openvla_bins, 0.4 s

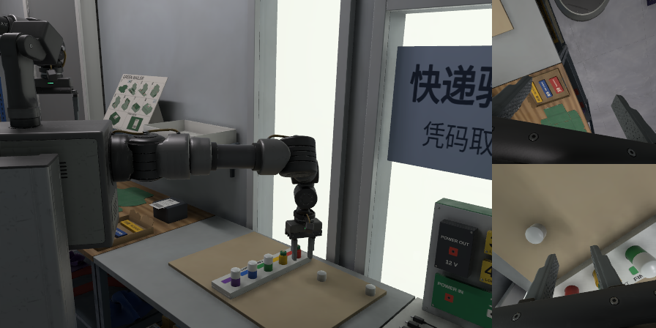R 185 301 1404, -1 97 25, -96 6 -28, 45. L -598 -149 1345, -1 97 25, -98 4 -19, 110. Base. Camera 737, 0 -97 -25

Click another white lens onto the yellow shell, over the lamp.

172 149 127 128 128 128 104 128 128 128 128 128 128 255 128 128 128
